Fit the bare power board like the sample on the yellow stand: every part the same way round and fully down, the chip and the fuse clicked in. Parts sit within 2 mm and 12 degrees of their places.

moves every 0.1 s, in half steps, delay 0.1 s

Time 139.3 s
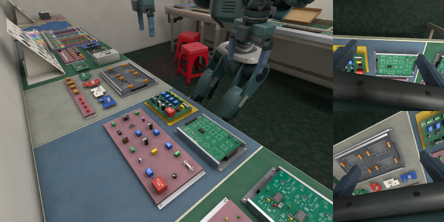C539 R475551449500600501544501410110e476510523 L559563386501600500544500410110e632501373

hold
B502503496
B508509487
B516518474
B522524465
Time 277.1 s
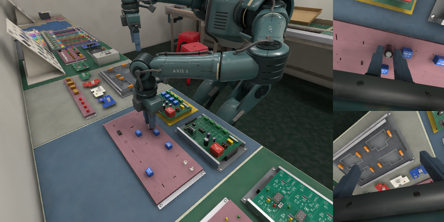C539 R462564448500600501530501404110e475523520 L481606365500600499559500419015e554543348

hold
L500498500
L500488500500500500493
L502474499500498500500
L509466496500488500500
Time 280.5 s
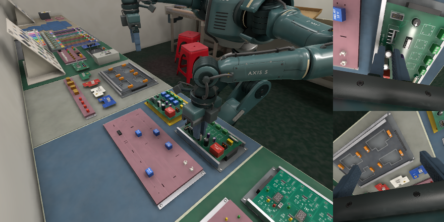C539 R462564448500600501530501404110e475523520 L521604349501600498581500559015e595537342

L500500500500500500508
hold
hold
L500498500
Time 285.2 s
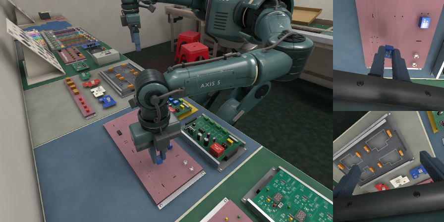C539 R462564448500600501530501404110e475523520 L494597326501600499595500531015e569538343

L593492550502574499500
L593498550502574499500
L592500549500574500500
L592502549500574500500
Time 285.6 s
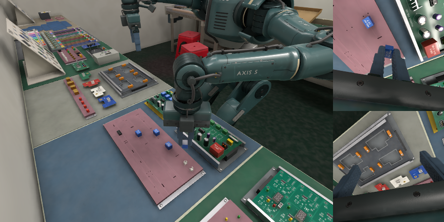C539 R462564448500600501530501404110e475523520 L513595337500600499598500478015e591536342

L592502549502574499500
L588504547500572497500
L576510541500562497500
L558516531502548499500
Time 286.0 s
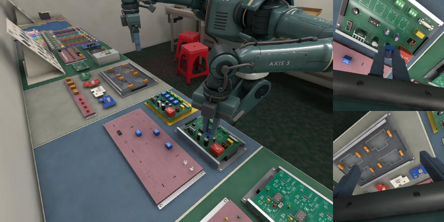C539 R462564448500600501530501404110e475523520 L532596347500600499573499432015e608534345

L536524518502528499500
L516528508500512500500
L504528502500504500500
L500526500
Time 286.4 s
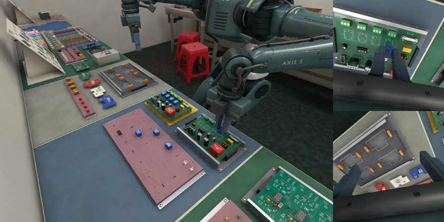C539 R462564448500600501530501404110e475523520 L538601351500600500560500420015e612533347

L499516498
hold
L500500500
hold
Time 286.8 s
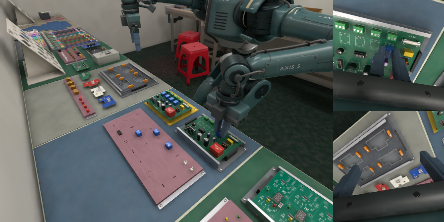C539 R462564448500600501530501404110e475523520 L538603351500600500559500420015e612533347

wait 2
L500502500502500499500
L500506500
L500508500
L500508500
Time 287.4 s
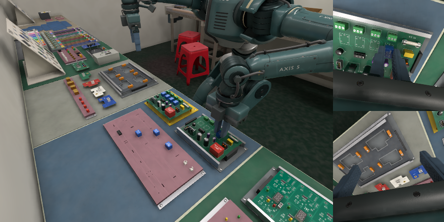C539 R462564448500600501530501404110e475523520 L538604351500600500559500420015e612533346

L500510500
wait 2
L500504500
L500498500
hold
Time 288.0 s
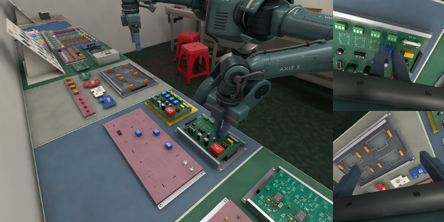C539 R462564448500600501530501404110e475523520 L538604351500600500559500420015e612533346

L500498500499500498500
L500502500
L500506500
L500510500
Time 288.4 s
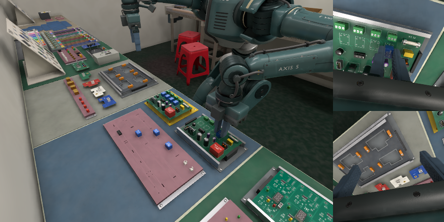C539 R462564448500600501530501404110e475523520 L538604351501600500559499420015e611533346

L500508500
hold
hold
L500504500500500500510
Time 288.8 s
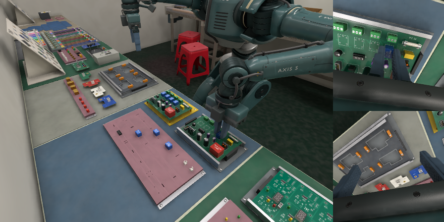C539 R462564448500600501530501404110e475523520 L538605351501600500559499420015e611533346

L500504500500500500508
hold
hold
L500492500
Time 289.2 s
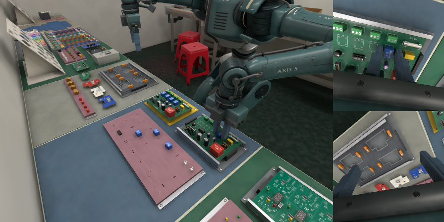C539 R462564448500600501530501404110e475523520 L538606351501600500559499420023e611533346

L497482500500504500500
L486476498500516500500
L468476494500534500500
L448480491500554500500
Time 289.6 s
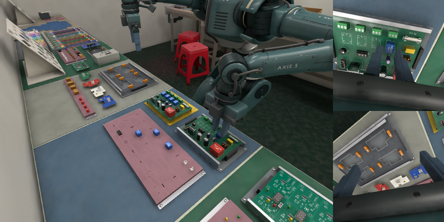C539 R463564448500600501530501404110e475523520 L535601350501600500549499413023e609534345

L430484487500574500500
L420490487500586500500
L418496487500590500500e420510487
L418500487498590501500e421506492
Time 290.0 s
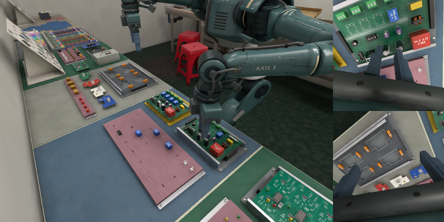C539 R462564448500600501530501404110e475523520 L519599347501600500492500400023e593537342

L416504485498590501500e418504497
L422510486500586500500
L426514488501582502500
L440520490501568502500
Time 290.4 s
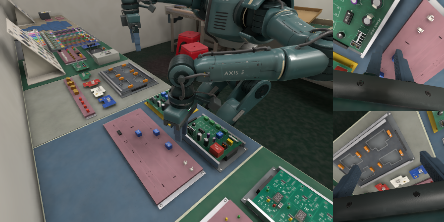C539 R462564448500600501530501404110e475523520 L502601344501600500435501424023e577538342

L460522493498546501500
L476518495498526501500
hold
hold
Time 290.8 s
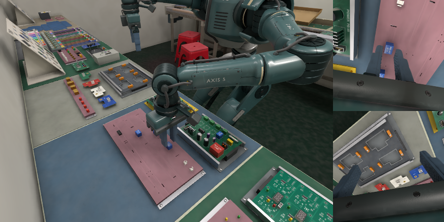C539 R462564448500600501530501404110e475523520 L497605343501600500419501441023e571540343

hold
L500500500
L500502500
L500508500501500502500
L500514500504498502500
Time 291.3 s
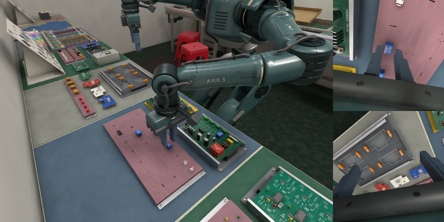C539 R462564448500600501530501404110e475523520 L497605343500600500419500441023e571540343

L500514500
L500512500
L500508500
L500506500
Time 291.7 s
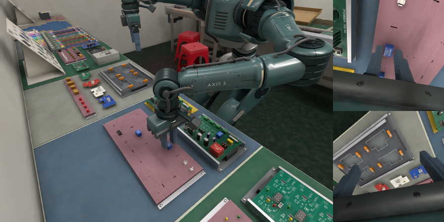C539 R462564448500600501530501404110e475523520 L497608343500600502420501440023e571541343

hold
hold
hold
L500500500500500500477
hold
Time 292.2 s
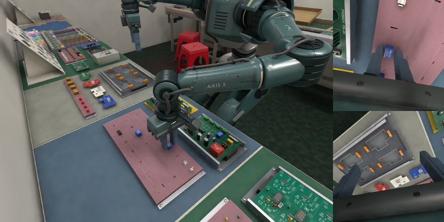C539 R462564448500600501530501404110e475523520 L497608343500600502420501440022e571541343

hold
hold
L500496500
L500492500
L500488500
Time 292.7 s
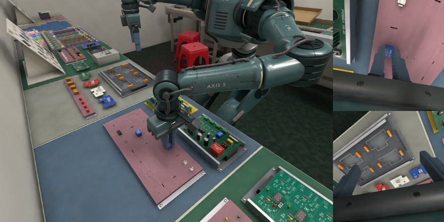C539 R462564448500600501530501404110e475523520 L497608343500600502420501440014e571541343

L500484500
L500480500
L500476500
L500474500
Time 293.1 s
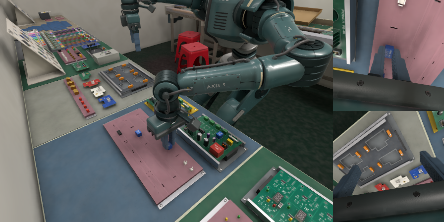C539 R462564447500600501529501404110e475523520 L497608343500600502420501440014e571541343

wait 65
L500474500
hold
hold
hold
hold
hold
hold
hold
hold
